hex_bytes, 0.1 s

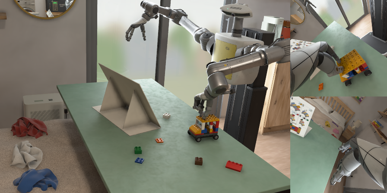R -33 420 2282, 0 100 -1, -92 0 -38, 104, tips 9 -10 133, 25 112 135, 6 113 135, -11 113 131. L 316 631 1492, -2 100 2, 36 3 -93, 6, tips 16 -34 134, 17 -65 135, 7 -47 80, -11 -44 72. Base. Camera 749, 2 34 94, 100 -6 0

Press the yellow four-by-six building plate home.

800800800800800800000800800800800800800800800800800800800800800800800800800EF5800800800800800800800800800800800800800800800
